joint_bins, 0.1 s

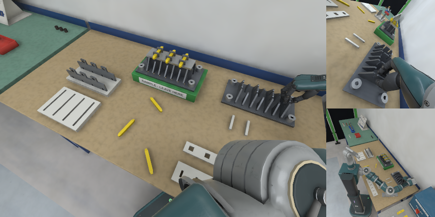R joints 117 130 -101 69 110 -91 -85, 120 -665 60, 4 3 -100, 89 45 5, 1, tips 16 38 125, 24 54 126, 7 55 125, -10 43 56, -22 42 51. Torso joints 686. Base. Head -35 56. Camera 107 -48 546, 46 -32 -83, -57 -82 0

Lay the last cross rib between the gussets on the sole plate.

129 128 127 127 128 128 127 0 128 128 128 128 128 128 128 128 128 128 128 128 128 128 128 128 128 128 128 128 128
